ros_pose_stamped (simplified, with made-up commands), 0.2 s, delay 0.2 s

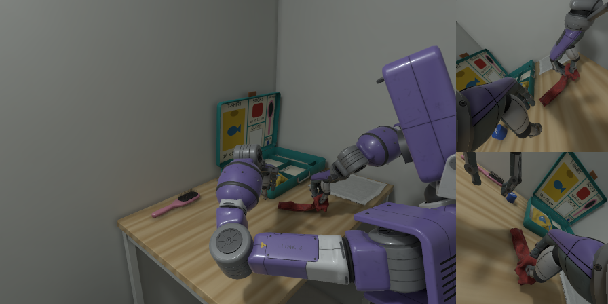R 523 -40 71, 5 -8 -99, 100 5 5, 4, tips 16 40 122, 21 59 125, 4 59 124, -13 56 122. L 583 142 123, 10 -14 -98, -56 81 -17, 39, tips 15 -20 124, 21 -74 125, 4 -74 125, -13 -75 122. Base. Camera -159 661 581, 85 -42 -33, -45 -89 -2
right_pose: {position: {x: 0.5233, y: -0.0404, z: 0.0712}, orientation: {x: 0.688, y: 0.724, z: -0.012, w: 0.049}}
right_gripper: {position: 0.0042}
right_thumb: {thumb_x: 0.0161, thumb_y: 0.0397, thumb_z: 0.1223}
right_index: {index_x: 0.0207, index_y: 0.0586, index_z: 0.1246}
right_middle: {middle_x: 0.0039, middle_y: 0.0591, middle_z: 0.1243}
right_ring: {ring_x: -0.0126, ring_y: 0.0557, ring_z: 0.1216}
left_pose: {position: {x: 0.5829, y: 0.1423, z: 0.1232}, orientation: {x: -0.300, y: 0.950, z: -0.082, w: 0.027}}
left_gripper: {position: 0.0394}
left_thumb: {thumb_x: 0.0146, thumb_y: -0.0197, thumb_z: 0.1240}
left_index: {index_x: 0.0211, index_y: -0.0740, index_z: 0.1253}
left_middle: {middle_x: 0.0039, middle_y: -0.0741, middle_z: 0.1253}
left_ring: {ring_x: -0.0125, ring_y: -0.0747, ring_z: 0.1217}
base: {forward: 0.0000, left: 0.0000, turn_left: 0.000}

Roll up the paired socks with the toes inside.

right_pose: {position: {x: 0.5259, y: -0.0407, z: 0.0771}, orientation: {x: 0.683, y: 0.728, z: -0.017, w: 0.056}}
right_gripper: {position: 0.0000}
right_thumb: {thumb_x: 0.0168, thumb_y: 0.0477, thumb_z: 0.1193}
right_index: {index_x: 0.0210, index_y: 0.0528, index_z: 0.1226}
right_middle: {middle_x: 0.0041, middle_y: 0.0571, middle_z: 0.1235}
right_ring: {ring_x: -0.0126, ring_y: 0.0558, ring_z: 0.1216}
left_pose: {position: {x: 0.5829, y: 0.1421, z: 0.1230}, orientation: {x: -0.300, y: 0.950, z: -0.082, w: 0.027}}
left_gripper: {position: 0.0395}
left_thumb: {thumb_x: 0.0147, thumb_y: -0.0201, thumb_z: 0.1240}
left_index: {index_x: 0.0210, index_y: -0.0733, index_z: 0.1253}
left_middle: {middle_x: 0.0040, middle_y: -0.0742, middle_z: 0.1253}
left_ring: {ring_x: -0.0125, ring_y: -0.0748, ring_z: 0.1216}
base: {forward: 0.0001, left: 0.0000, turn_left: 0.000}
